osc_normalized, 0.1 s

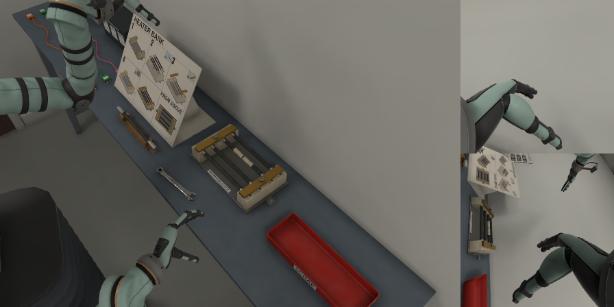R 449 -170 234, 82 6 -57, 36 72 59, 81, tips 13 -10 103, 18 89 104, 3 90 105. L 537 255 553, 83 -30 -47, -50 -77 -40, 81, tips 13 10 103, 18 -89 104, 3 -90 105. Base. Camera 374 -577 1011, 23 59 -77, 92 -38 -1

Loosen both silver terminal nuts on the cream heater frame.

[-0.110, 0.003, -0.129, 0.112, 0.185, -0.008, -1.00, 0.000, 0.000, 0.000, 0.000, 0.000, 0.000, 0.000, 0.000, 0.000, 0.000, 0.000, 0.000, 0.000, 0.000, 0.000, -1.00, 0.000, 0.000, 0.000, 0.000, 0.000, 0.000, 0.000, 0.000, 0.000, 0.000, 0.000, 0.000]
